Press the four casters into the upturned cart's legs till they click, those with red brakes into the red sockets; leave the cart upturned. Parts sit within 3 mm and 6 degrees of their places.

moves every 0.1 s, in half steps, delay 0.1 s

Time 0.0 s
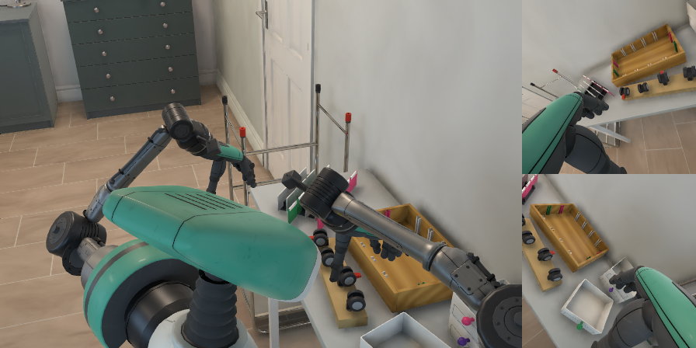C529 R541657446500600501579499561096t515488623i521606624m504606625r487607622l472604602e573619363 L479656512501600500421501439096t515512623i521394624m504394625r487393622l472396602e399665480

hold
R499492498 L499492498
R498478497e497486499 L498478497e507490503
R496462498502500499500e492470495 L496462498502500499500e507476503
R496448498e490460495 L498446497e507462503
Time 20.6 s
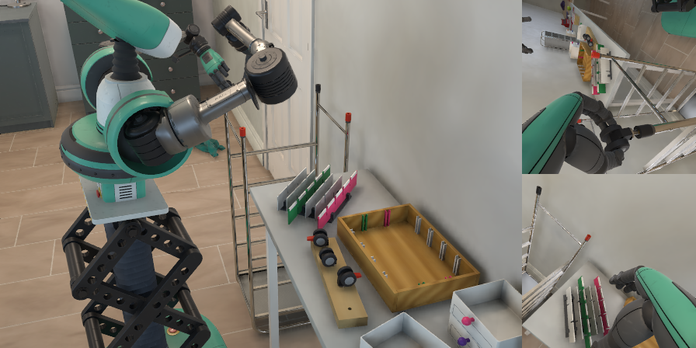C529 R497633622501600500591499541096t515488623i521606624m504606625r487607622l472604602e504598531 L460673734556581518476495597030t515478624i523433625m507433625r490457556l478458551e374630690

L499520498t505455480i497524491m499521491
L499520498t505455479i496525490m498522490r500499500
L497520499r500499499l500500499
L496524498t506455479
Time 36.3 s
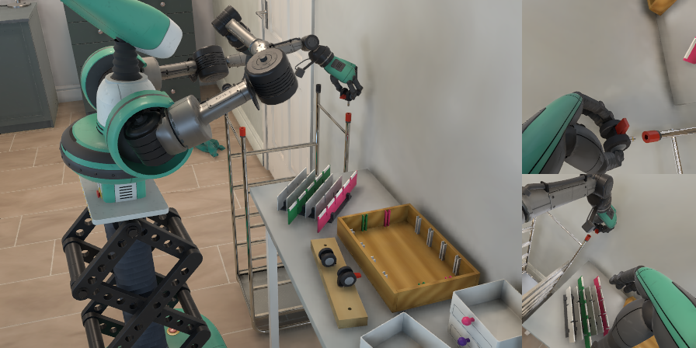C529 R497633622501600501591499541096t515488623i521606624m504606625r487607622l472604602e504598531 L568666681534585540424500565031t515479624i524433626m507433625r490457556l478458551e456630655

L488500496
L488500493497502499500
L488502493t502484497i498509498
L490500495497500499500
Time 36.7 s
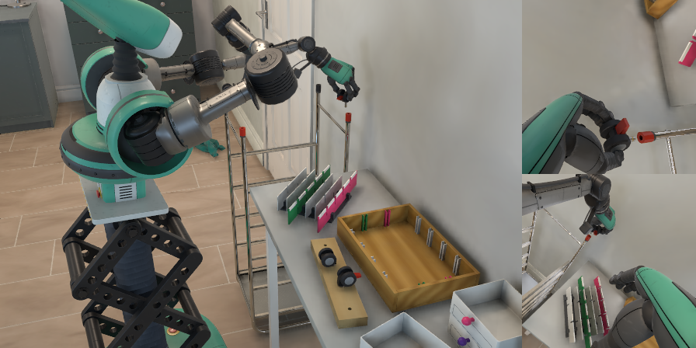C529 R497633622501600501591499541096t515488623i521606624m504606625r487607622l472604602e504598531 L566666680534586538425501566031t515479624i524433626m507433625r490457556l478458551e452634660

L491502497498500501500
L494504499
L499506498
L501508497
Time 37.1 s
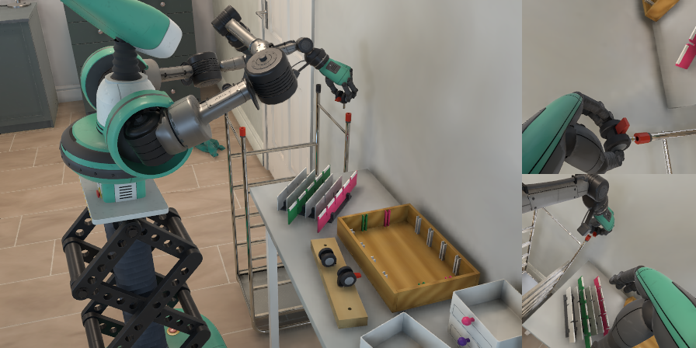C529 R497633622501600500591499541096t515488623i521606624m504606625r487607622l472604602e504598531 L564667680534586538425501566031t515479625i523433626m507433625r490457556l478458551e451636662

L499510498
L500510500
L498508501
hold
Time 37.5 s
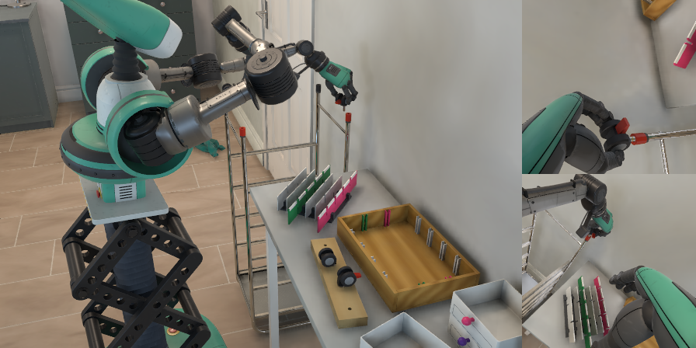C529 R497633622501600500591499541096t515488623i521606624m504606625r487607622l472604602e504598531 L564669680534586538425501566031t515479625i523433626m507433625r490457556l478458551e451637662

hold
hold
L500506500t502480495i499511497m499509497
L500514500t503466488i498518494m499515494r500500501l501500501
L500520500t505455480i497524490m499521490
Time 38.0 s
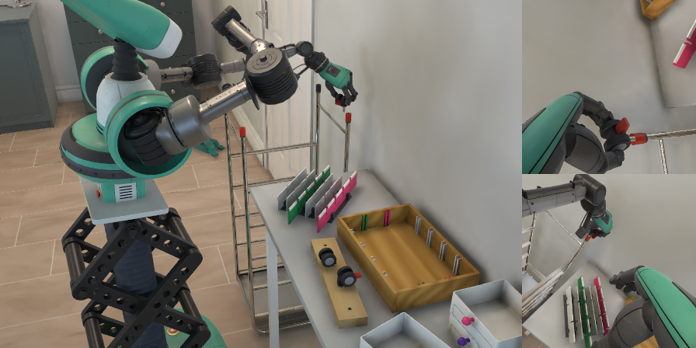C529 R497633622501600500591499541096t515488623i521606624m504606625r487607622l472604602e504598531 L564671680534586538425501566030t515478624i523433626m506433625r490457556l478458551e451638662

L498520501t505455480l501500500
L497522502t505455480i497525490m499522490r500499499l500500499
L498520504
L498516504t505455479
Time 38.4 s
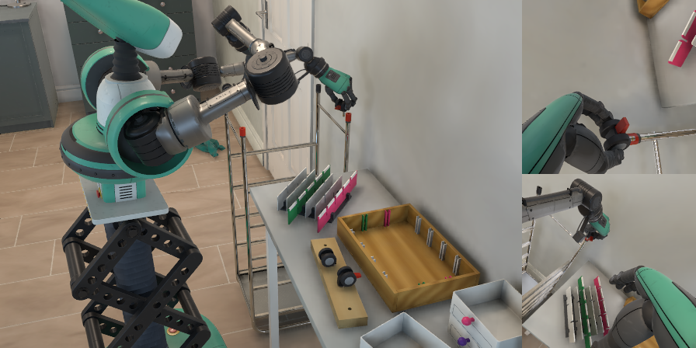C529 R497633622501600500591499541096t515488623i521606624m504606625r487607622l472604602e504598531 L564675681534586538425501566029t516477624i523434625m507434625r490457557l478458551e451640662

L498512501
L498508501
hold
hold
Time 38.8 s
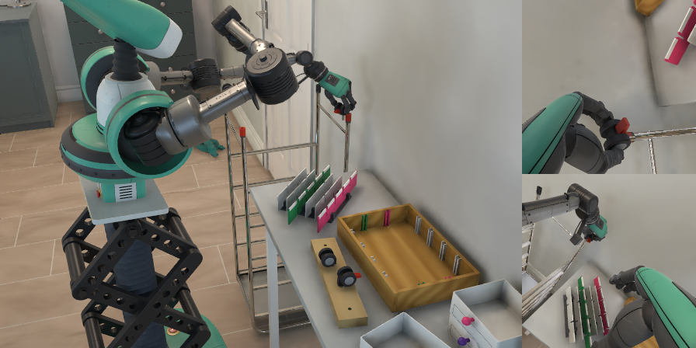C529 R497633622501600500591499541096t515488623i521606624m504606625r487607622l472604602e504598531 L564678681534586538425501566029t516477624i523434625m508434625r490457556l478458551e450641662

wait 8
L499486498
L499472498
L500458500
L503452501
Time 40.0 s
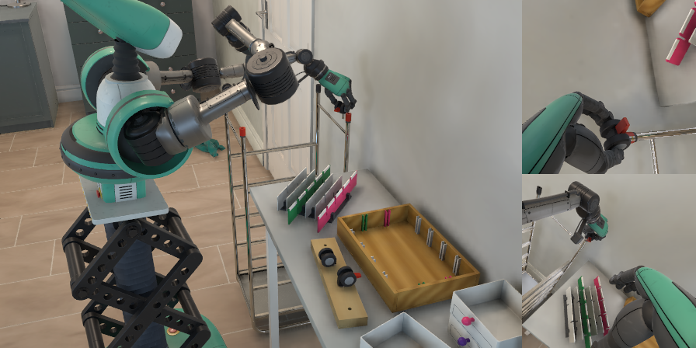C529 R497633622501600500591499541096t515488623i521606624m504606625r487607622l472604602e504598531 L564675681534586538425501566029t516477624i523434625m508434625r490457556l478458551e451639662

L513460501
L518476502
L514488500
hold
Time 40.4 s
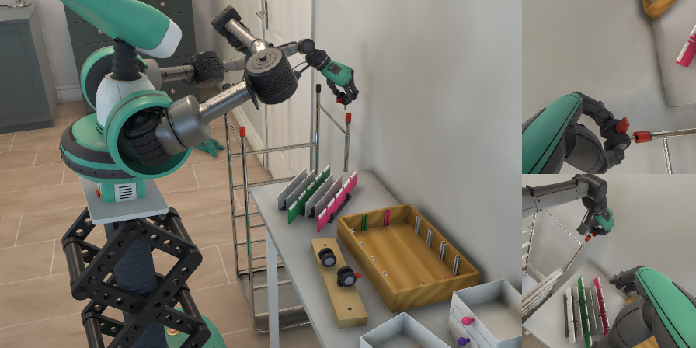C529 R497633622501600500591499541096t515488623i521606624m504606625r487607622l472604602e504598531 L567668681534586537425501566029t516477624i523434625m508434625r490457556l478458551e455632656

hold
hold
hold
L498500501
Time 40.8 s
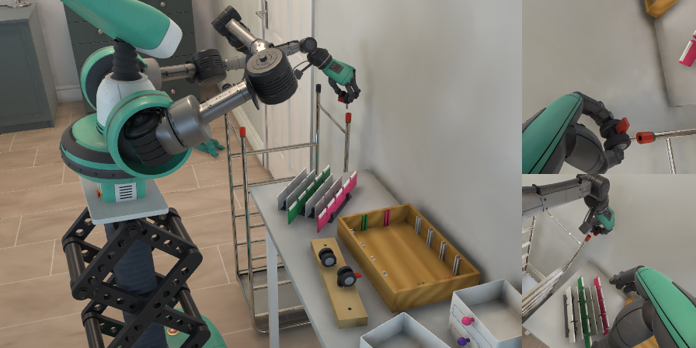C529 R497633622501600500591499541096t515488623i521606624m504606625r487607622l472604602e504598531 L567667681534586538425501566029t516477624i523434625m508434625r490457556l478458551e455632656

L496498505499498498500 B500500498
L489498512 B501500495
L480498517500496500500 B502500491
L473500525500494500500 B503500488
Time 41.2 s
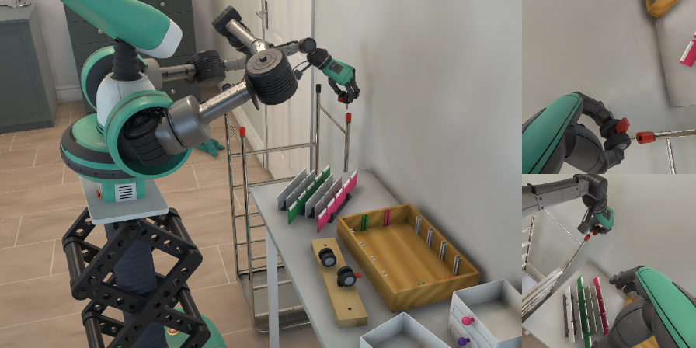C529 R498633621501600501591499541096t515488623i521606624m504606625r487607622l472604602e503598530 L567667682534586537425502566029t516477624i523434625m508434625r490457556l478458551e454635660

L469502530500494500500e466514546 B503500485
L463500536500494500500e463512546 B504500483
L458498539500492500500e463514546 B505500480
L456498543498490501500 B505500479
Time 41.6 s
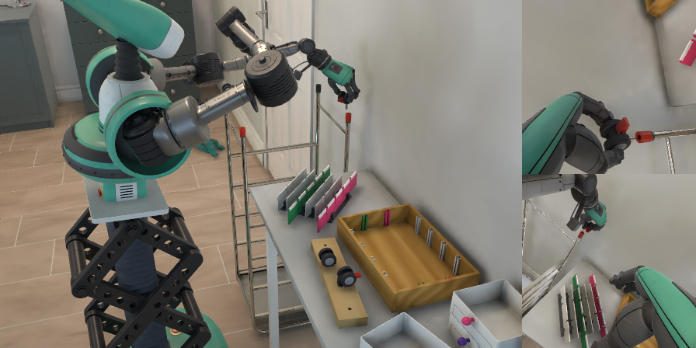C529 R502633617501600500593499536096t515488623i521606624m504606625r487607622l472604602e503598526 L567667682534586538424501565029t516477624i523434625m508434625r490457556l478458551e452638668

L454502544498490501500 B505500478
L454498547500492500500 B505500478
L453498545500492500500 B505500477
L455498541500492500500 B504500479
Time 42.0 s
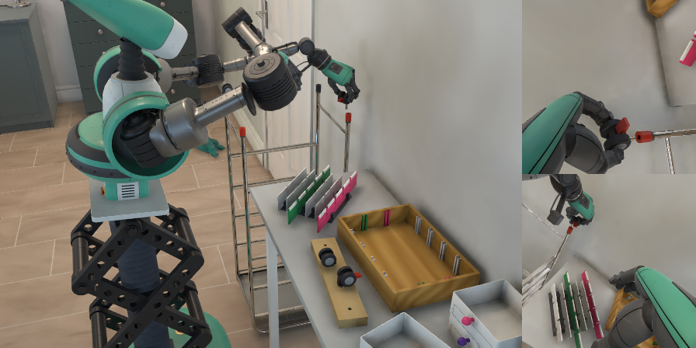C529 R507633612501600500595499530096t515488623i521606624m504606625r487607622l472604602e502598520 L567667682534586538424502565029t516477624i523434625m508434625r490457556l478458551e452641675

L460500538501492502500 B504500480
L465498534500494500500 B504500483
L471498528498494501500 B503500485
L476498522 B502500489
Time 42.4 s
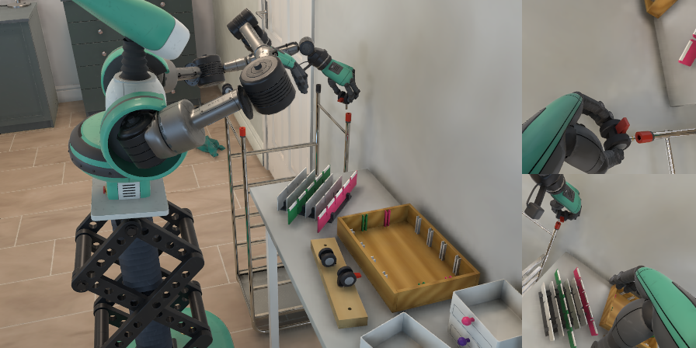C529 R511633607501600500597499525096t515488623i521606624m504606625r487607622l472604602e501598516 L567667682534586538424502566029t516477624i523434625m508434625r490457556l478458551e452643679

L483498514500496500500 B502500492
L489498509 B501500495
hold
hold
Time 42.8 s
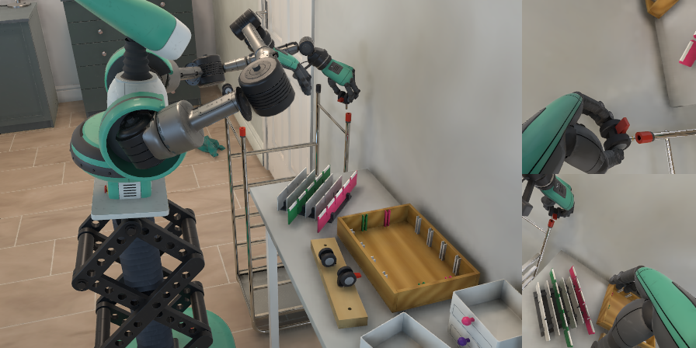C529 R513633605501600500597499523096t515488623i521606624m504606625r487607622l472604602e501598515 L567668682534586538424502565029t516477624i523434625m508434625r490457556l478458551e452643680

hold
L500500500
L503504501
L506506501501500502500
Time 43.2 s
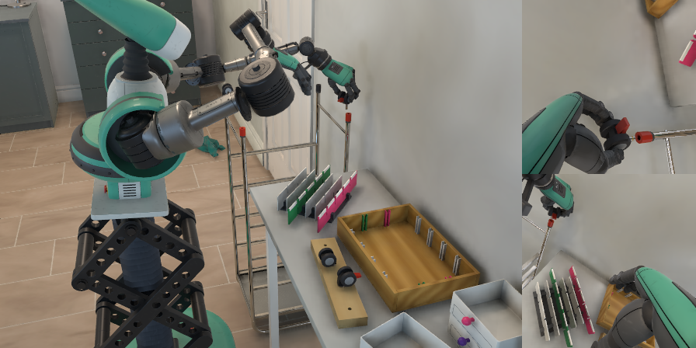C529 R513633605501600500597499523096t515488623i521606624m504606625r487607622l472604602e501598515 L567668682534586538424501565029t516477624i523434625m508434625r490457556l478458551e452643680

L507506503
L507506503
L507508503499500503500
L506508501
